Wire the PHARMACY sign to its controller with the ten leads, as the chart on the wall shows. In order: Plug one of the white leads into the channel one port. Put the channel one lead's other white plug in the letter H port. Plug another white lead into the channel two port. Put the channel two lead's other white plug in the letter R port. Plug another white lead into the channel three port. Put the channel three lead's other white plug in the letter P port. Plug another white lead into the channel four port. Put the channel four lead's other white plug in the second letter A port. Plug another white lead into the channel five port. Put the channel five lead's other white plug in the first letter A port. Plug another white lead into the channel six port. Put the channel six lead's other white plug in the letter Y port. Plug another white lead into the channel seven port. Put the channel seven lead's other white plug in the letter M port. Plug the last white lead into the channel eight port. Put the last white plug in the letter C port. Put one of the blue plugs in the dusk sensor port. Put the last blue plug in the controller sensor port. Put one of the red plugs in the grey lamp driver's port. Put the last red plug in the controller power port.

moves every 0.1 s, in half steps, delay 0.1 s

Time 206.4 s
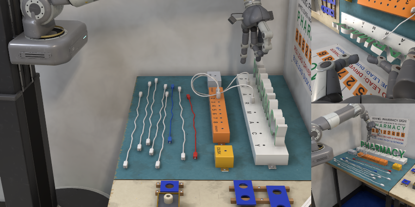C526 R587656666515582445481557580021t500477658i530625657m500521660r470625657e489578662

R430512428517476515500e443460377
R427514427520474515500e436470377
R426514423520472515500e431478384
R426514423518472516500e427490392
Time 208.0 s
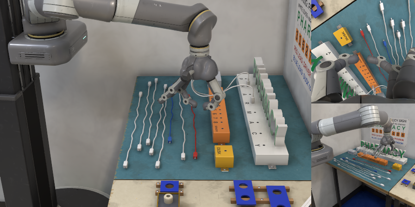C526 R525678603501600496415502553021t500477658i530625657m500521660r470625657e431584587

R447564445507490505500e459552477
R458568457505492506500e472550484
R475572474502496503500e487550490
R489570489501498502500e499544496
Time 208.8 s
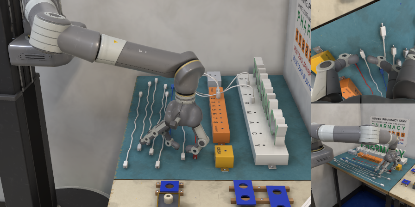C526 R512706590495600503411494545021t500477658i530625657m500521660r470625657e422605582

hold
hold
R500500500
R500502500
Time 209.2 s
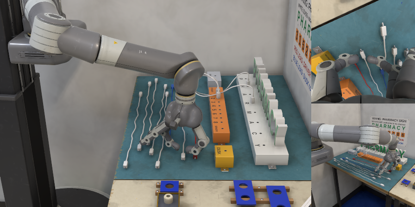C526 R512706590495600503411495545021t500477658i530625657m500521660r470625657e422605582

R498516501
R498530501500502500500
R500532500
R500528500
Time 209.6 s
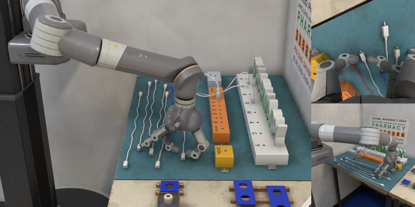C526 R512710590495600503411495545021t500477658i530625657m500521660r470625657e423607582

R500516500
hold
hold
hold
Rt500505500m500495500
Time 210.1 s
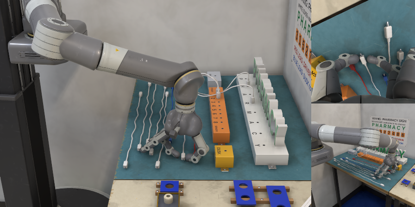C526 R512713590495600503411495545021t500477658i530625657m500521660r470625657e423609582

hold
Rt500505500m500495500
Rt500504500m500495500
Rt500499499m500498498
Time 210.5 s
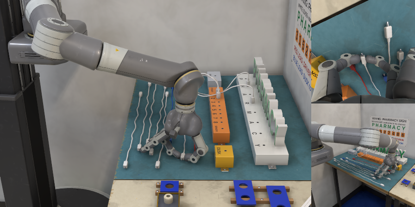C526 R512713590495600503411495545012t500481658i530625657m500517661r470625657e423609582

Rt500501498i500497503m500495497r500496503
R501496502i500492507r500491507
R500480500t500503498i500491508m500495498e496494498
R500466497501496502500t500503499i500491507m500495498r500492506
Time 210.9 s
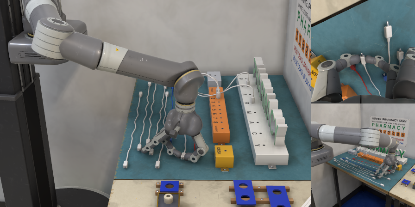C526 R512712590495600503411495545011t500481657i530620661m500515659r470619662e423608582

R500468487502484506500i500491506r500492506
R500480474503472513500t500503499i500493505r500492505
R500492467505460519500i500492505r500492505
R501500463506456521500i500492505m500495498r500492505e551520516
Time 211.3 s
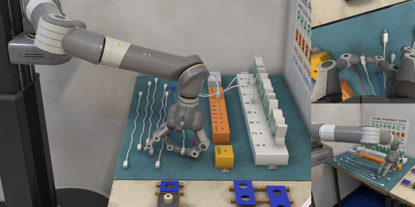C526 R512706586488599503406488531010t500481657i530610669m500515659r470609669e425606583

R502510470504464518500t500503499i500495503r500492505e545524515
R500518480503476513500i500496502r500492505
R500524490501488507500i500497502r500493503
R500526497
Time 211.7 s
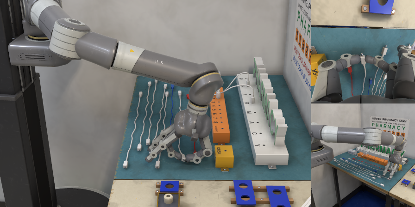C526 R512708581477597503403476508010t500481657i530603673m500514660r470601674e434610586

R498516501i500497501r500497501
R500504500499500498500i500500499r500498501
Ri500500499
Ri500497501
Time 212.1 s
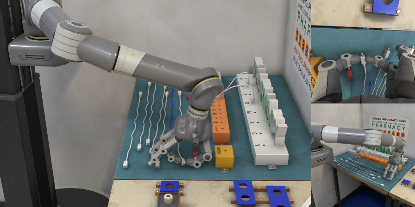C526 R512712580476597502403476506010t500481657i530600674m500514660r470595676e436612586

Rt500502499i500497502m500496498
Rt500501500i500500501m500499500r500501500
Rt500499500i500502499m500501500
Rt500497500m500502500
Rt500496500m500503500
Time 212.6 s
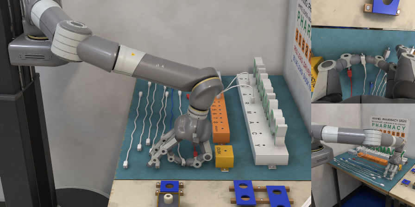C526 R512712580476597502403476506011t500481658i530599675m500515660r470596676e435612586

Rt500496500m500504500
Rt500498500i500508495m500504500r500509495
Ri500515490r500516491
Ri500518488r500520487
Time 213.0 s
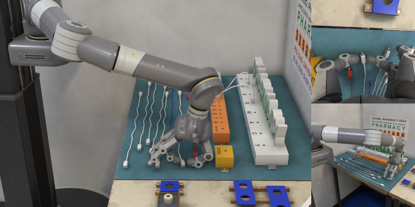C526 R512712580476597502403476506019t500477658i530601673m500519660r470598675e435612586

Ri500515490r500516489
Ri500507495r500511492
Ri500503498
Ri500501499
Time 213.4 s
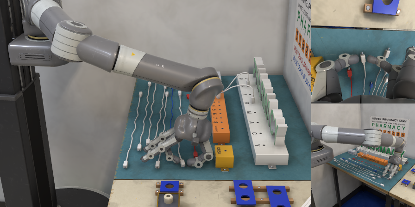C526 R512712580476597502403476506020t500477657i530621661m500521660r470619662e435612586

hold
Rt500499501
R498496501
R498488501500496497500
R498482501499492493500i500501499r500501499
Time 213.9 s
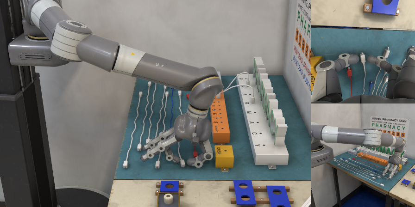C526 R512711580476597502403476506021t500477658i530621660m500521660r470621660e435612586

R497490505500484484500i500502498r500502498e448504482
R495502507501478476500i500503498r500503498e429522477
R494510505503478478500
R497514505500484484500r500501499
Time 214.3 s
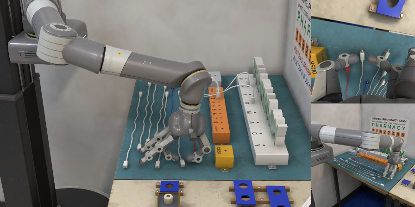C526 R511710581490599500401490492021t500476658i530624657m500521660r470624658e426613583

R501518504
R501520502500498497500r500502498
Rr500504497
hold
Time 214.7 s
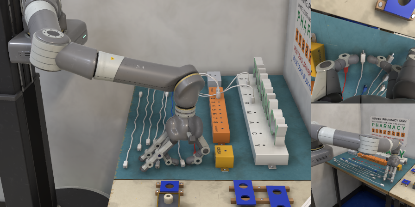C526 R512713582495600499401495487021t500477658i530624657m500521660r470622660e420617582

Rt500500501r500502498
hold
Rt500504501m500495500
hold
Rt500504500m500495500
